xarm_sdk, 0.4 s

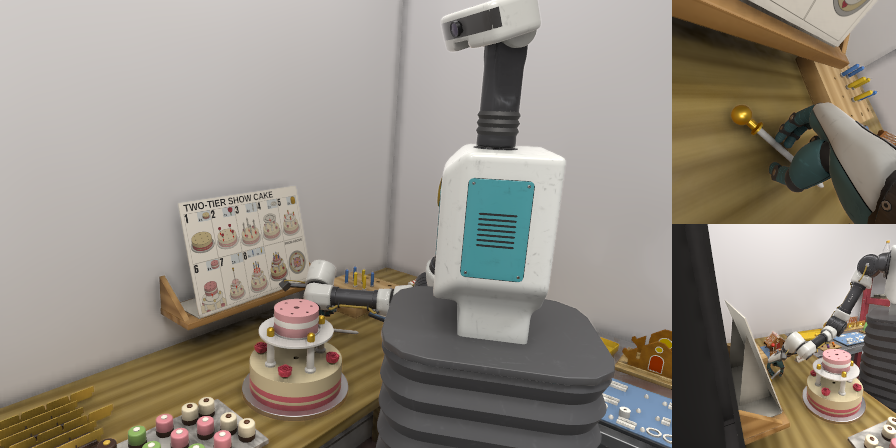R 405 -502 26, -8 -2 -100, 26 -97 0, 28, tips 15 26 124, 24 68 125, 6 69 125, -10 40 66, -21 39 60. Base. Camera 69 837 691, 21 -95 -25, -97 -23 4
arm.set_servo_cartesian([404.9, -501.9, 26.4, -179.8, 4.9, 14.9])
arm.set_gripper_position(244)
arm.move_thumb(14.9, 25.7, 124.0)
arm.move_index(23.9, 68.1, 125.1)
arm.move_middle(6.4, 68.5, 125.5)
arm.move_ring(-9.7, 39.8, 66.1)
arm.move_little(-21.4, 38.7, 59.9)
base.move(0.0, 0.0, 0.0)

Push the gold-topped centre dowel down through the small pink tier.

arm.set_servo_cartesian([421.5, -497.3, 26.0, -176.8, 13.8, 15.0])
arm.set_gripper_position(246)
arm.move_thumb(14.9, 25.8, 124.0)
arm.move_index(23.9, 68.0, 125.1)
arm.move_middle(6.5, 68.4, 125.5)
arm.move_ring(-9.8, 39.7, 66.1)
arm.move_little(-21.2, 38.6, 59.9)
base.move(0.1, 0.1, 0.0)
